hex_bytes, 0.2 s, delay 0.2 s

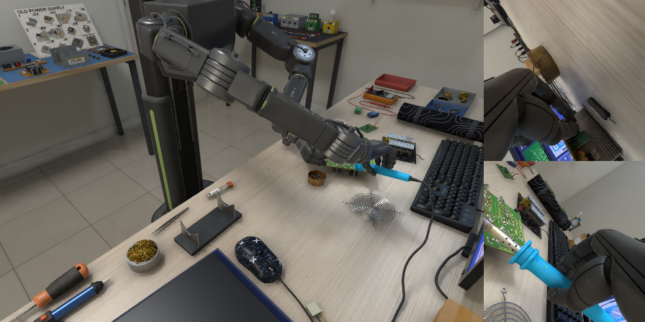R 353 453 617, 47 88 4, 68 -39 62, 16, tips 13 23 104, 18 51 105, 3 51 105, -11 51 103, -23 47 92. L 269 525 752, 93 31 -18, 24 -17 96, 1, tips 13 -29 105, 13 -47 106, 6 -37 56, -9 -35 50, -18 -34 46. Base. Camera 553, 0 57 82, 100 1 0

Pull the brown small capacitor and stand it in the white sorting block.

806800806800800800FE3800800800800800800800800800800800800800800800800800800800800800FFF800800800800800800800800800800800800800800800800800800
